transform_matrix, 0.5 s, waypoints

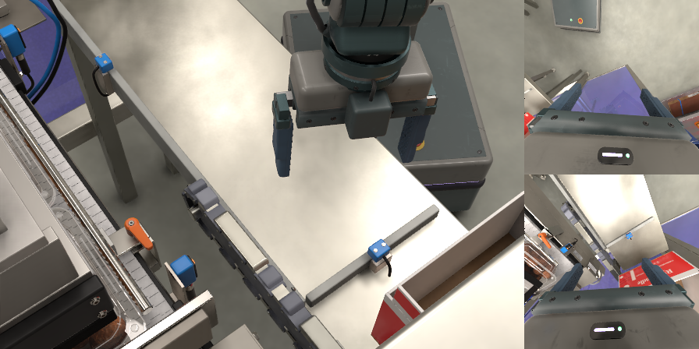R 731 -261 1072, 8 -3 -100, -8 100 -4, 110. L 451 380 1185, 0 0 -100, 0 100 0, 110. Camera 1102 -363 1651, -52 3 -85, 7 100 -1
right matrix: -0.993 -0.080 0.085 0.731 -0.083 0.996 -0.034 -0.261 -0.082 -0.041 -0.996 1.072; gripper: 0.110
left matrix: -1.000 0.001 -0.001 0.451 0.001 1.000 -0.003 0.380 0.001 -0.003 -1.000 1.185; gripper: 0.110

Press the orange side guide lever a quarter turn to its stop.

right matrix: -0.886 -0.380 0.265 0.727 -0.423 0.897 -0.127 -0.349 -0.190 -0.224 -0.956 1.041; gripper: 0.038
left matrix: -1.000 0.001 0.000 0.451 0.001 1.000 -0.002 0.379 0.000 -0.002 -1.000 1.185
